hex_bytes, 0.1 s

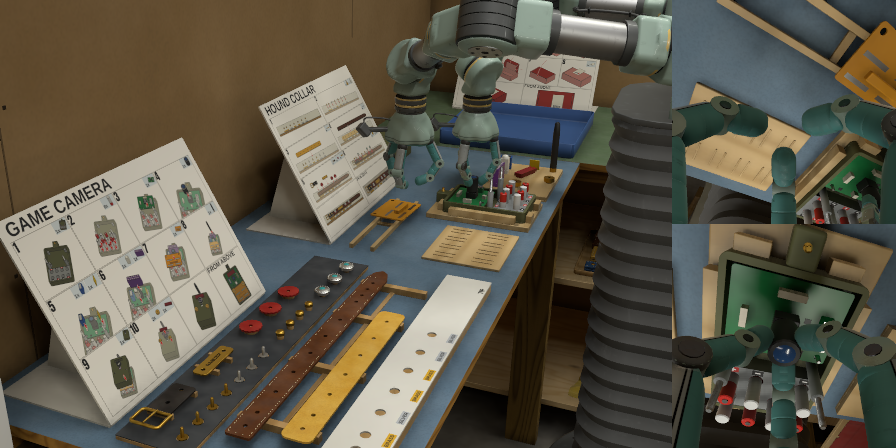R 290 587 1672, 1 100 0, 64 0 77, 18, tips 0 -17 146, 15 9 146, -15 8 146. L 138 551 1530, 0 100 0, -58 0 81, 27, tips 0 22 133, 18 -10 132, -18 -11 133. Base. Camera 663, 0 38 92, 100 0 0

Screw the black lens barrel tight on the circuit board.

7FC7FD8017FC7F6A1FFA2800800800800800800800800800800800800800800800CED800800800800800800800800800800800800
